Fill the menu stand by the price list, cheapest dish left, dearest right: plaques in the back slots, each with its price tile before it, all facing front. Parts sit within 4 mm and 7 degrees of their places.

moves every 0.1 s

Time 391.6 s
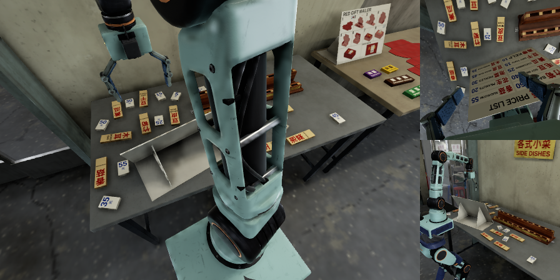C553 R453588361500600500588500547138e502503290

R500500500500500500494
R500499500500501500500
R501496501500502500500
R505493505501509499500
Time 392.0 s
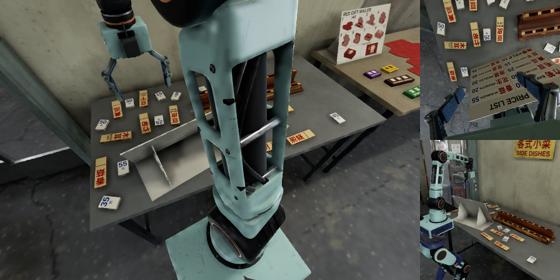C553 R453588361500600500589500546132e502503290

R510490512501521498500
R515490518502531497500
R519494524503538495500
R522497526503541494500
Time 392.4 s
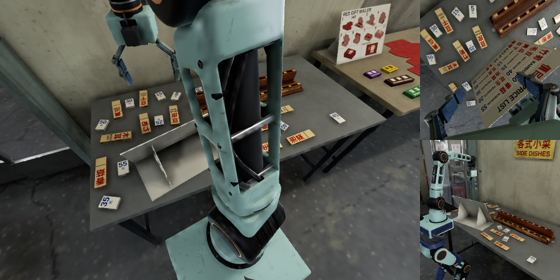C553 R460584370507600502600493497132e501504292

R522500526503541493500
R522502526502541493500
R522503526501541494500
R522505527501542494500
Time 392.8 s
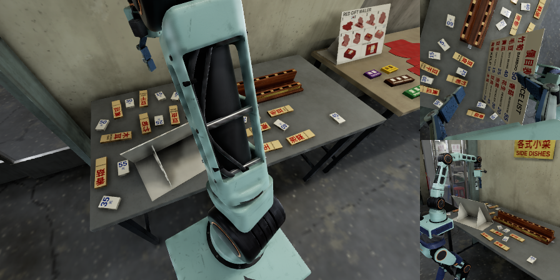C553 R470584381516599496578485439132e494508301

R520507526501542494500
R517509525501541495500
R515510526501541497500
R514511528502541498500
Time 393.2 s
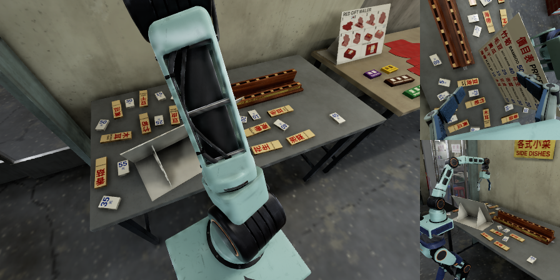C553 R478588392517597486526482405132e488517315

R512513529502539499500
R511512529502531499500
R511510526502519499500
R509506519502509500500
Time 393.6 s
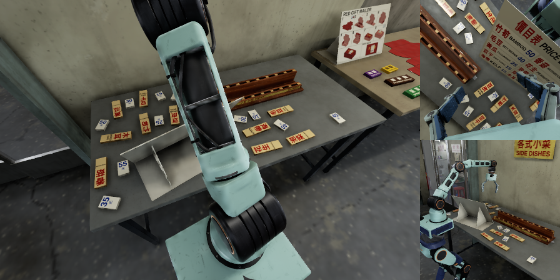C553 R483593404513598482487484402132e487527328

R506502511501503500500
R503500505
hold
hold
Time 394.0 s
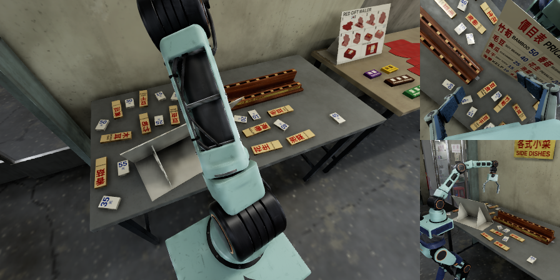C553 R484593406513598483485484402132e488529331

hold
hold
R501499500500500500460
R505498499500500500460
R520499496499500500460
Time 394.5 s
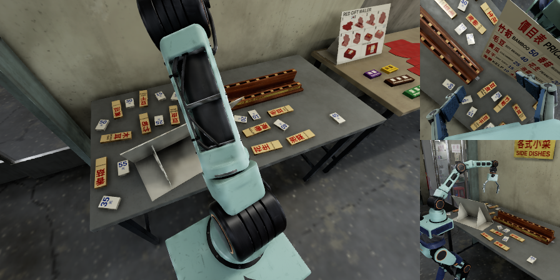C553 R485593406513598483486485402124e489528330

R537503492498499500460
R552509489498497500460
R561515487497496500461
R563520488497494500500
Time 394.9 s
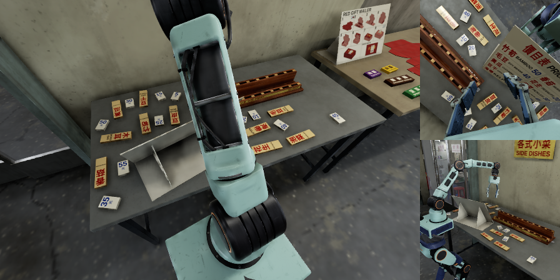C553 R502596402513597480489482402076e495523327

R563524489498493500500
R560527490499492500500
R560529490499491501500
R559531491500491501500
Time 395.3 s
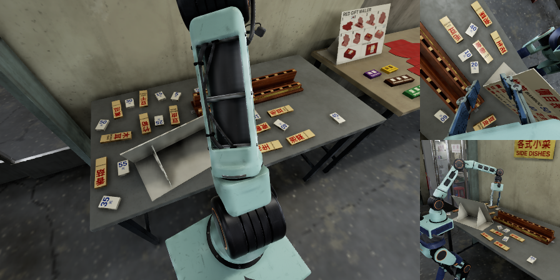C553 R532608396514597479501478402058e504520327

R559533491501491501500
R556533491502490501500
R557535491503490502500
R557536491503490503500
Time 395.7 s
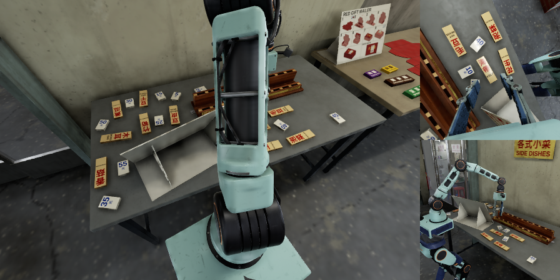C553 R554621392514597482514480403058e514521329

R556537490504490503500
R555537489505490504500
R555535487506491504500
R556535485506492505500
